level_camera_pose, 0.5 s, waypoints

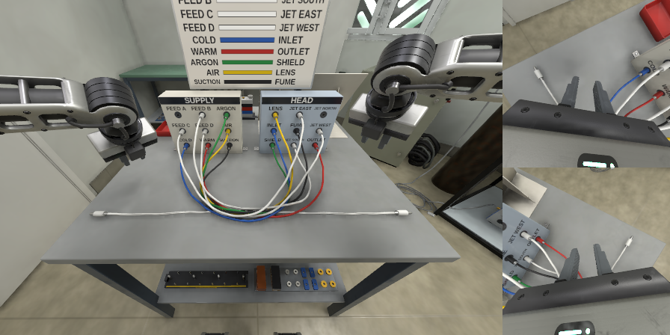R 306 217 362, 42 82 39, 68 0 -73, 28. L -315 269 360, -42 82 39, 67 0 74, 28. Base. Head 0 40. Camera 406, 0 64 76, 100 0 0
R576554341542582539568500427028 L421567340458582539567500574028 B500500500 E500500

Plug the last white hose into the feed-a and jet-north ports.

R598578322556582510518500402028 L402581321444582511518500598028
